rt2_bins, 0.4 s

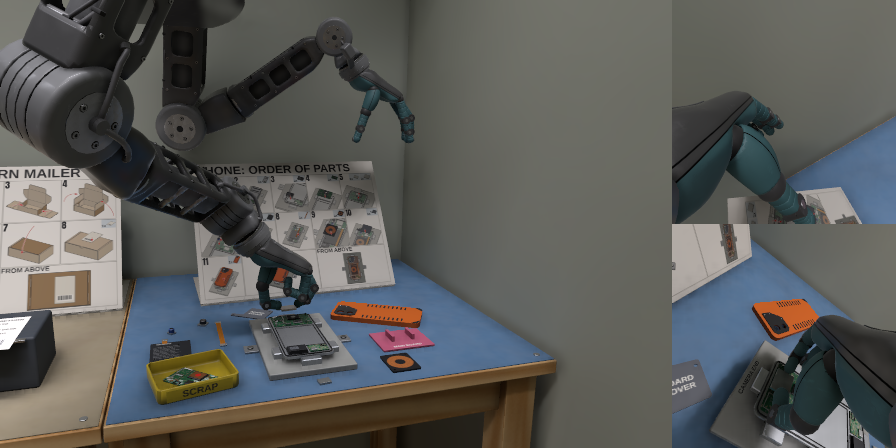R 162 49 36, 2 1 -100, 100 2 2, 12, tips 18 28 107, 17 64 108, 6 45 63, -11 43 55. L 402 220 328, 0 0 -100, -100 0 0, 96, tips 15 12 123, 21 -106 124, 4 -106 125, -13 -107 122. Base. Camera -23 -805 368, 30 93 -20, 95 -30 1

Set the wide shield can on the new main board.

0 131 126 119 127 129 126 255 128 127 128 128 130 128 128 129 129 129 128 130 128 128 128 128 128 128 0 128 128 128 128 128 128 128 128 128 128 128 128 128 128 128
